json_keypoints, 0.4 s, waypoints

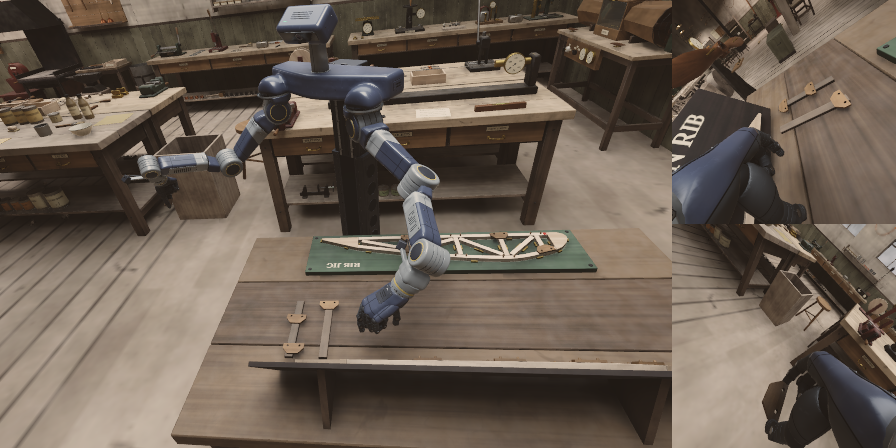R 495 -526 89, 0 0 -100, -57 -82 0, 33, tips 16 14 124, 15 80 125, 7 45 63, -10 43 56, -22 42 51. L 527 547 79, 0 0 -100, -75 66 0, 48, tips 15 -4 125, 15 -90 126, 6 -44 75, -10 -40 67, -22 -39 60. Base. Camera 992 884 807, -59 -56 -58, -63 77 -10
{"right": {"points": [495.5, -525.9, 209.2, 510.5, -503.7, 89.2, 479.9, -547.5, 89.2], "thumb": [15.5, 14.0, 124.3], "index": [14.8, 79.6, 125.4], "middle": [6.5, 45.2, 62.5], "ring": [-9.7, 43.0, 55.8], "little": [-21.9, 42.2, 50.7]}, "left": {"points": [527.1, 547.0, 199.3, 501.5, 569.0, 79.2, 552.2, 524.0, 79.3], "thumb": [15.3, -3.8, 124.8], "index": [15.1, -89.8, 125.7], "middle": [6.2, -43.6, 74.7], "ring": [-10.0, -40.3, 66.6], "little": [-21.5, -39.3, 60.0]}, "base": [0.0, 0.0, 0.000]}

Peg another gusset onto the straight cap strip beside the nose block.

{"right": {"points": [495.9, -526.3, 208.8, 506.6, -510.4, 88.8, 484.6, -541.8, 88.8], "thumb": [16.7, 30.0, 122.2], "index": [16.2, 64.8, 123.5], "middle": [6.6, 44.4, 63.1], "ring": [-9.9, 42.9, 55.7], "little": [-21.3, 41.4, 51.4]}, "left": {"points": [527.2, 546.5, 199.3, 501.8, 568.5, 79.3, 552.3, 523.6, 79.4], "thumb": [15.3, -4.3, 124.8], "index": [15.1, -89.5, 125.7], "middle": [5.4, -43.5, 74.2], "ring": [-10.0, -40.4, 66.8], "little": [-21.2, -39.4, 60.2]}, "base": [19.5, -21.5, -0.176]}
